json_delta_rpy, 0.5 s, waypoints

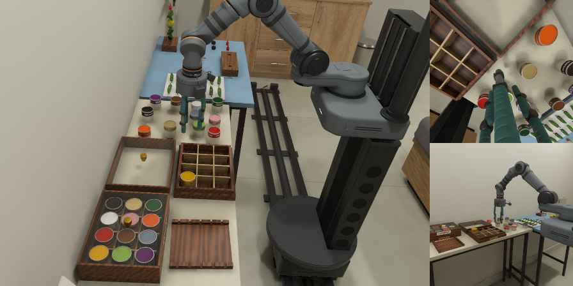R 608 114 78, 0 0 -100, 100 -4 0, 55. Base. Camera 560 1183 802, -4 -80 -60, -100 -1 7

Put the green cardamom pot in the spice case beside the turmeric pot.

{"arm": {"position": {"x": -21.1, "y": -34.3, "z": 8.5}, "rotation": {"roll": 0.0, "pitch": 0.0, "yaw": 0.1}}}
